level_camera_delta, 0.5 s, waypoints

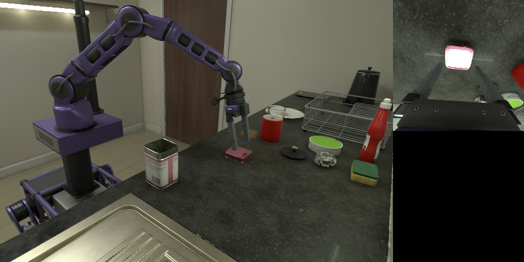R 167 350 756, 20 96 -17, 61 1 79, 80. Camera 404, 1 38 92, 100 -3 0

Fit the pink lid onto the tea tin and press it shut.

R496524502500500500500
